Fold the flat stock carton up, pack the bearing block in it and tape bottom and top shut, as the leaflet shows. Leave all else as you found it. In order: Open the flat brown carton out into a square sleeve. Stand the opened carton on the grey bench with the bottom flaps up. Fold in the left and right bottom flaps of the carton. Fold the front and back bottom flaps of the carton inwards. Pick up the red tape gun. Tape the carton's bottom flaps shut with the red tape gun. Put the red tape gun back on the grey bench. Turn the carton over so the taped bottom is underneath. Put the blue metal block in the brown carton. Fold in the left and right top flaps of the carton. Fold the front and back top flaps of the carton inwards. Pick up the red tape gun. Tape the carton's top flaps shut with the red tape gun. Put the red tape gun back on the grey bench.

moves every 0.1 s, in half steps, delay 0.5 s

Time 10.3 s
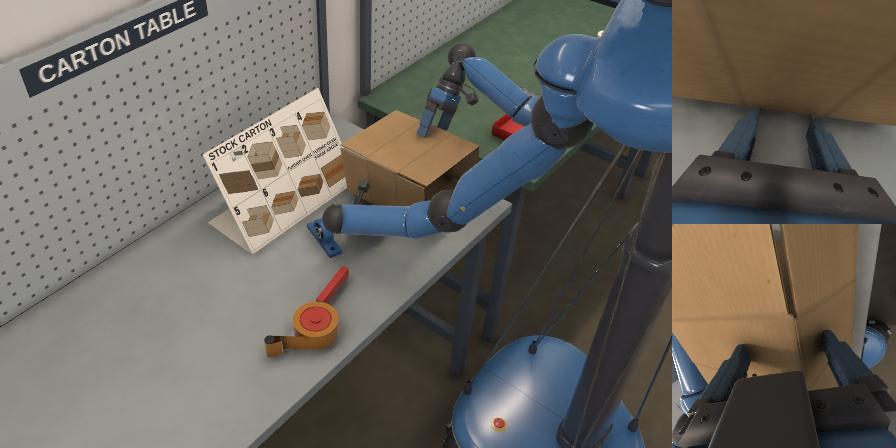C543 R557798654465585461556552564094e638770631 L525832612554554564574505433060e561770542

R486524485510500491500 L462448457546504544500
R486518485509502493500 L465448456546504544500
R486514485508500494500 L470450458544506543497
R489510490506500496500 L483460469538504537500
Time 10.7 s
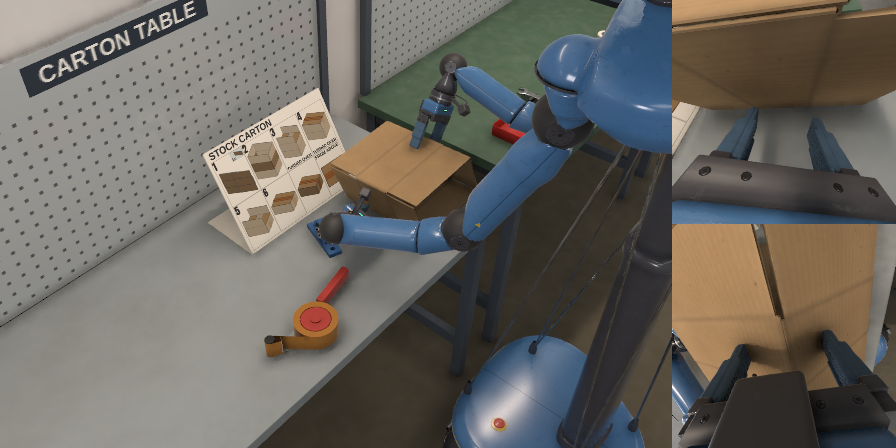C543 R552801649469588465558547566094e636770628 L517820600544548576568538437055e566774534

R492506493503500497500 L495468479533502528500
R495504496503500499500 L501474485529502525500
R497504497503500499500 L502476488527504526500
R498504495 L504476489526504524500
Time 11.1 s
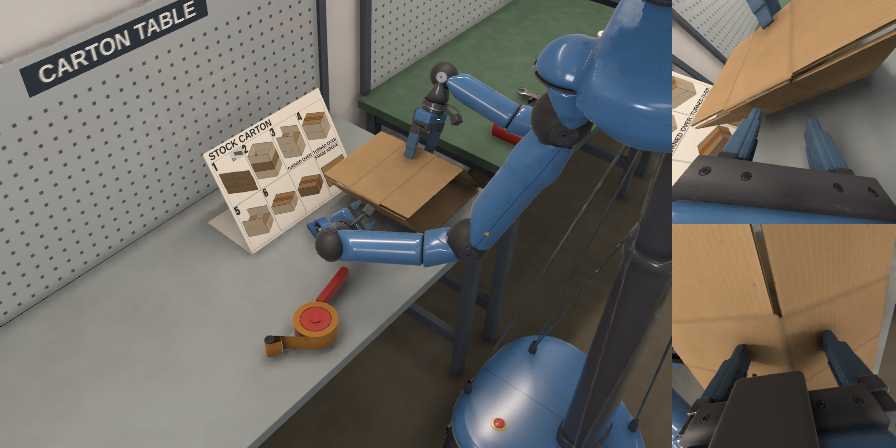C543 R549805645474592471561539568094e633769626 L509808591533532589546576455052e567775528

R498504495501500498500 L502476488524502521503
R499504497501500498500 L501486492514500513500
hold
R500500500
